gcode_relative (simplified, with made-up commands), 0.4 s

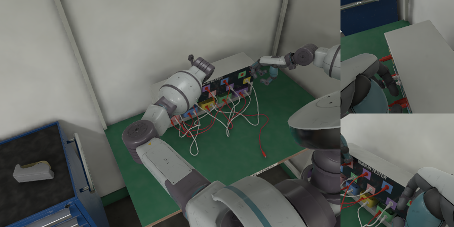R 694 -389 243, 11 33 -94, 93 29 21, 6, tips 24 39 133, 26 78 135, 9 54 93. L 807 -63 188, 32 -39 -86, -1 -91 41, 8, tips 24 -38 133, 28 -77 136, 9 -55 83. Base. Camera -124 405 1190, 64 -25 -73, -43 -90 -8

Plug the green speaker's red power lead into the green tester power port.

T1 G91 G1 X-76.0 Y38.9 Z-62.4 A-1.6 B4.4 C20.2 S6.6
T2 G91 G1 X-42.0 Y32.6 Z27.1 A2.1 B0.3 C-4.4 S7.0
T2 M100 (thumb) 0.2 -1.2 -0.2
T2 M100 (index) -0.7 1.0 -0.5
T2 M100 (middle) 0.0 0.8 6.0
